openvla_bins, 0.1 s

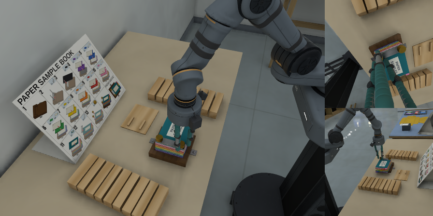R 65 117 917, 0 70 71, -100 -2 2, 33. Base. Camera 832, 0 -70 -72

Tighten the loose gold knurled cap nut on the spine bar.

128 128 128 128 105 104 35 128 128 128
